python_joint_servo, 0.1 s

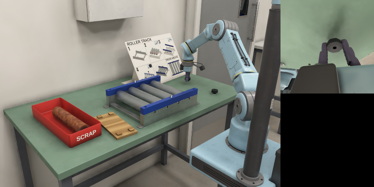R joints 36 51 19 74 -37 68 -63, 624 -272 37, 0 -1 -100, 50 -86 1, 34. Torso joints 479. Base. Camera -399 951 589, 71 -59 -38, -64 -77 -1
arm.servo_j([0.620, 0.886, 0.328, 1.287, -0.642, 1.191, -1.094])
arm.gripper.move(0.034)
torso.move(0.479)
base.move(0.000, 0.000, 0.000)

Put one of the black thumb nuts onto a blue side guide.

arm.servo_j([0.614, 0.832, 0.337, 1.254, -0.655, 1.294, -1.171])
arm.gripper.move(0.000)
